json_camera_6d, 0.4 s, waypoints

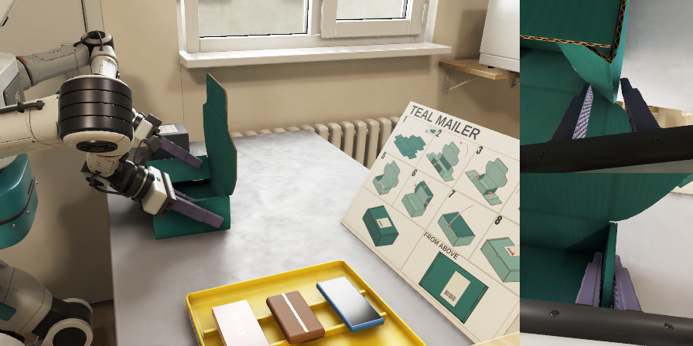R -96 98 973, 78 43 46, 30 38 -87, 13. L -166 -27 1154, 81 50 31, -30 -10 95, 43. Base. Camera 500, 0 -92 -39
{"right": {"position": [-0.096, 0.098, 0.973], "rotation": [0.548, -0.819, -0.169, 0.300, 0.382, -0.874], "gripper": 0.013}, "left": {"position": [-0.166, -0.027, 1.154], "rotation": [-0.509, 0.858, -0.068, -0.296, -0.100, 0.950], "gripper": 0.043}, "base": [0.000, 0.000, 0.000]}

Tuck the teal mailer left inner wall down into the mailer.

{"right": {"position": [-0.094, 0.104, 0.975], "rotation": [0.522, -0.834, -0.180, 0.304, 0.379, -0.874], "gripper": 0.014}, "left": {"position": [-0.166, 0.000, 1.166], "rotation": [-0.588, 0.794, 0.157, -0.308, -0.399, 0.864], "gripper": 0.035}, "base": [0.000, 0.000, 0.000]}
